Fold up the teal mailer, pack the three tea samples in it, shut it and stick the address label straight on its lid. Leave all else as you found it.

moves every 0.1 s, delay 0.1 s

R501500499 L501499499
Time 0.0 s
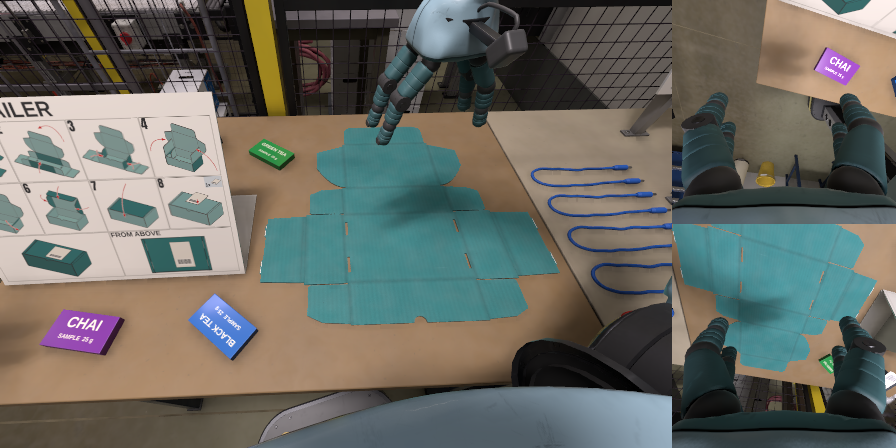C554 R528554331500600500404500471111t519434631i519566631m481566631r481434631e595513296 L368567267500600500596500529112t519566631i519434631m481434631r481566631e384524194

R501497499 L501497499
R501491499e500491500 L501491499e500491501
R501482499e500482500 L501482499e500483500
R501473499e499475500 L501473499e500475501
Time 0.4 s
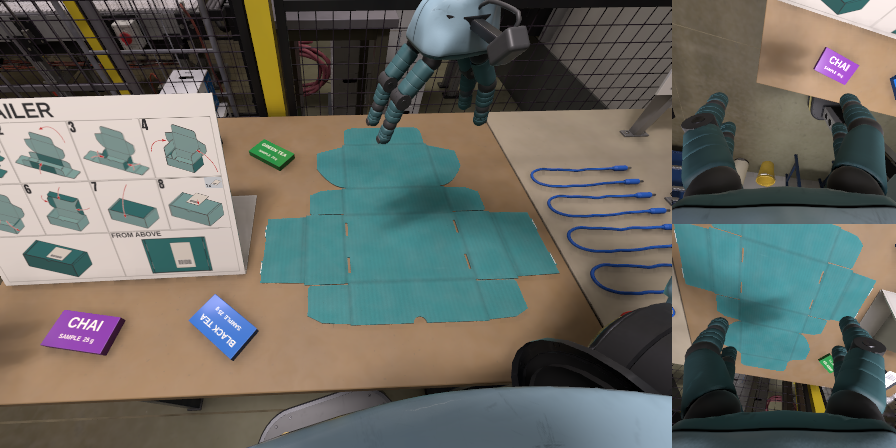C554 R528554331500600500404500471111t519434631i519566631m481566631r481434631e595514296 L368566267500600500596500529112t519566631i519434631m481434631r481566631e385524194

R501469499e499473500 L501468499e500474501
R501470499e499473500 L501469499e500474502
R501473499e499474501 L501472499e499475501
R501474499e500474501 L501474499e499475501
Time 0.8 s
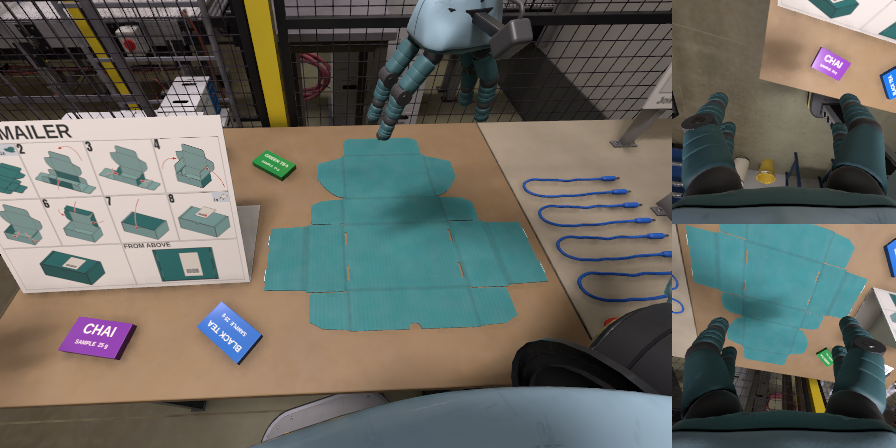C554 R528552331500600500404500471111t519434631i519566631m481566631r481434631e594514296 L368565267500600500596500529112t519566631i519434631m481434631r481566631e385524194

R501474499e500474501 L501474499e500474500
R501478499e501475501 L501478499e500474500
R501486499e501481501 L501485499e500480500
hold
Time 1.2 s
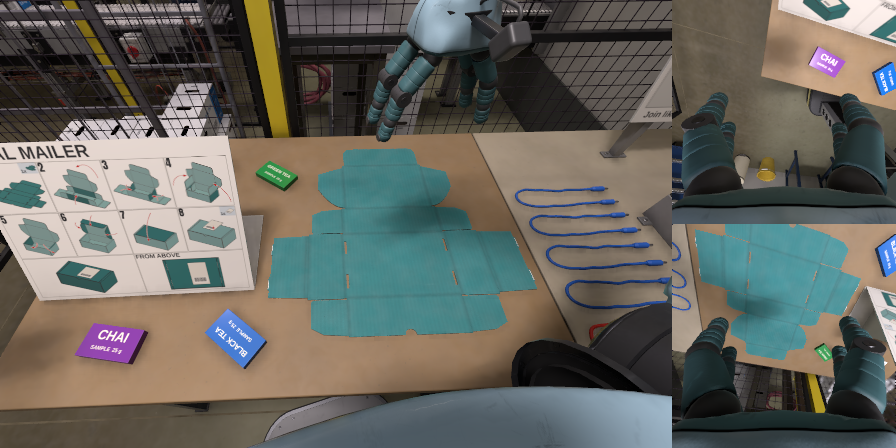C554 R528553331500600500404500471111t519434631i519566631m481566631r481434631e595514296 L368566267500600500596500529112t519566631i519434631m481434631r481566631e384525194

R501498500
hold
hold
hold
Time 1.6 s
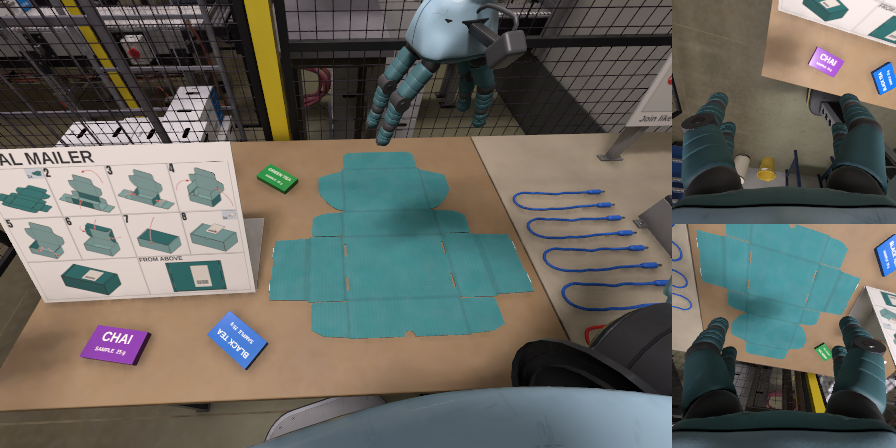C554 R528554331500600500404500471111t519434631i519566631m481566631r481434631e595513296 L368567267500600500596500529112t519566631i519434631m481434631r481566631e384524194

B499499500
B492494500
B480486500
B468477500
B459471499
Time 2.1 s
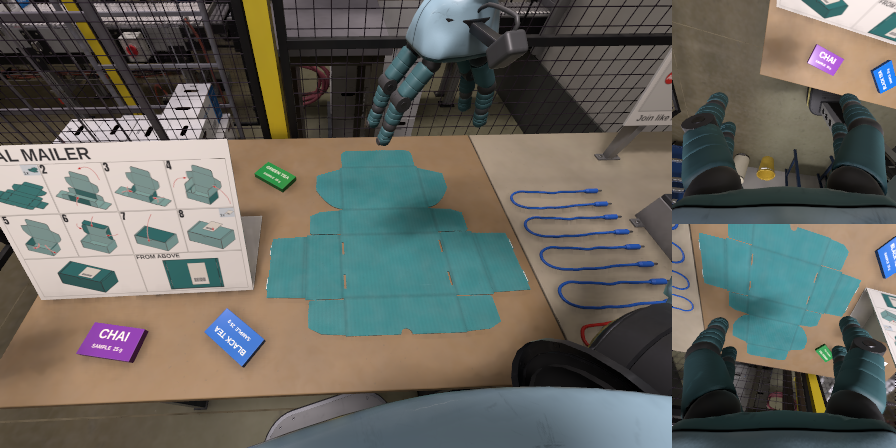C554 R529555331501600499404500471111t519434631i519566631m481566631r481434631e597513294 L369567267501600499596499529112t519566631i519434631m481434631r481566631e387523192

B455468499
B455468500
B459471500
B468477500
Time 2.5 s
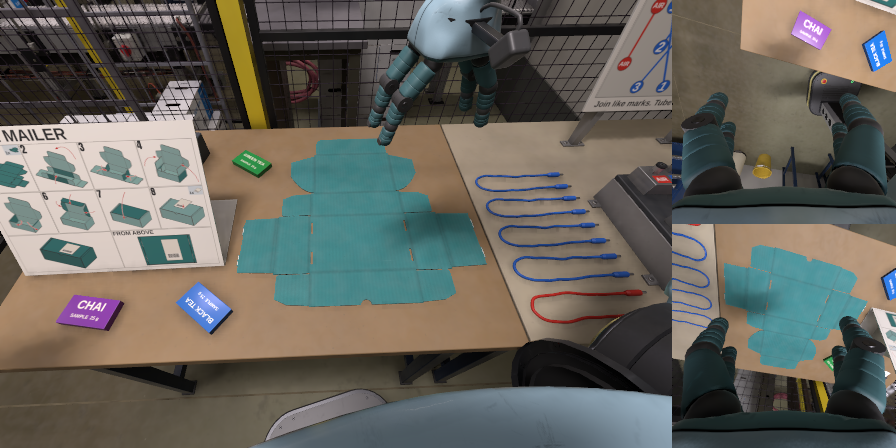C554 R528554331500600500404500471111t519434631i519566631m481566631r481434631e594513297 L368566267500600500596500529112t519566631i519434631m481434631r481566631e384524194

B480486500
B492492500
B497488500
B495475500
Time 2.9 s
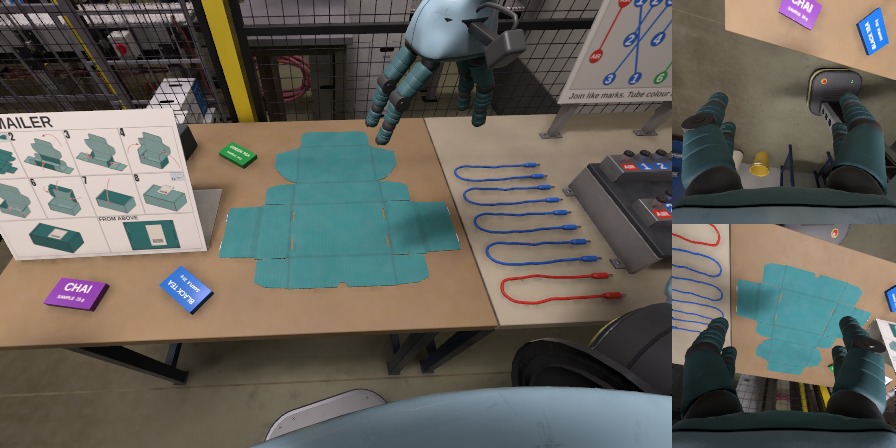C554 R528554332500600500404500471111t519434631i519566631m481566631r481434631e593513297 L368566268500600500596500529112t519566631i519434631m481434631r481566631e383524195

B490461500
B487452499
B487451499
B489457500
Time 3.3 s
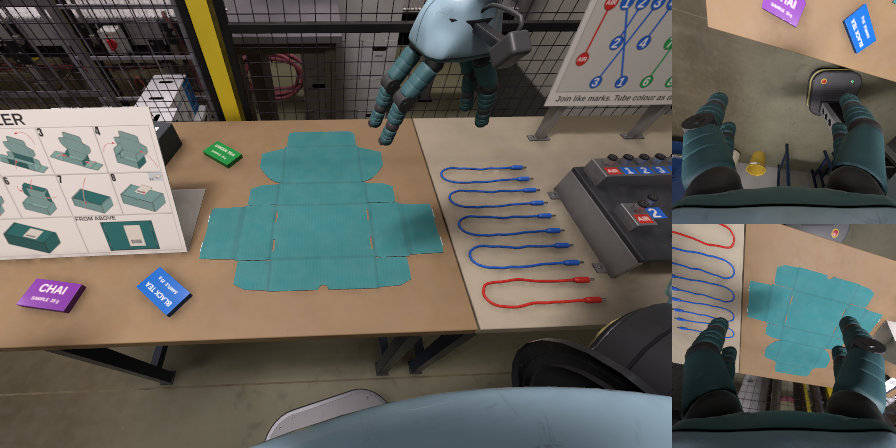C554 R530554331500600500404500471111t519434631i519566631m481566631r481434631e597514295 L369567267500600500596500529112t519566631i519434631m481434631r481566631e386523193

B492470500
B496486500
hold
hold
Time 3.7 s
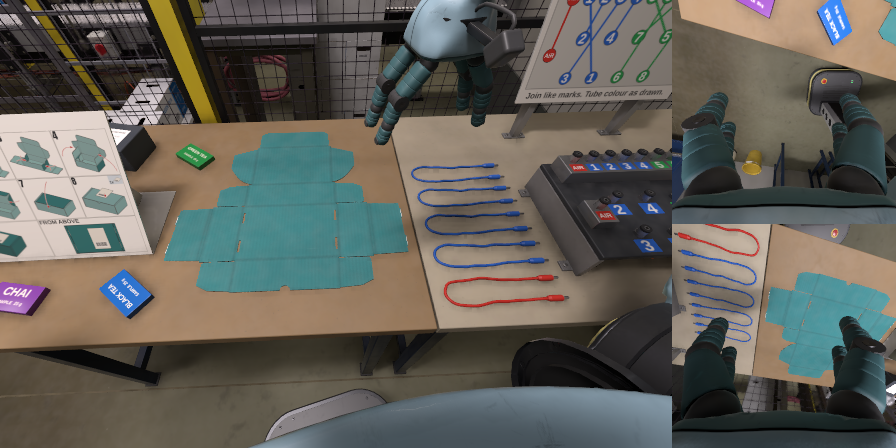C554 R527555331499600500404499471111t519434631i519566631m481566631r481434631e592513296 L367566267500600500596500529112t519566631i519434631m481434631r481566631e382524193

hold
hold
hold
hold
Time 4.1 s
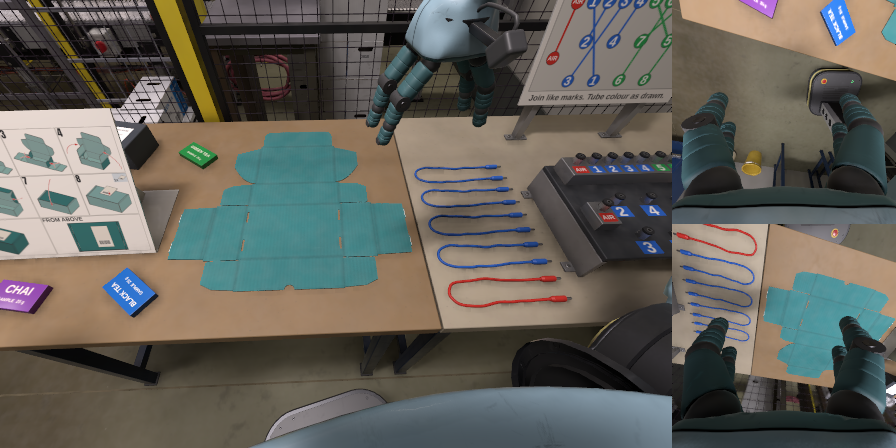C554 R529554331500600500404500471111t519434631i519566631m481566631r481434631e595513296 L368567267500600500596500529112t519566631i519434631m481434631r481566631e385524194

hold
hold
hold
hold
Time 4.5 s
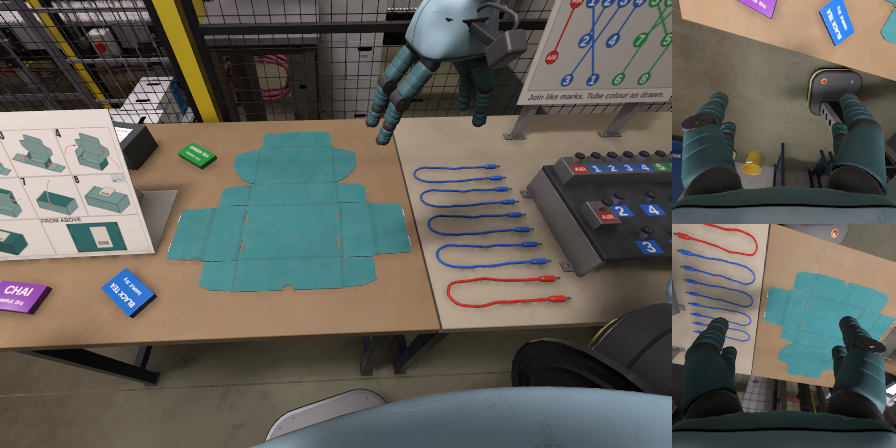C554 R528554331500600500404500471111t519434631i519566631m481566631r481434631e595513296 L368567267500600500596500529112t519566631i519434631m481434631r481566631e385524194

hold
hold
L502503501501498499500
L504509504503494496500e496510500
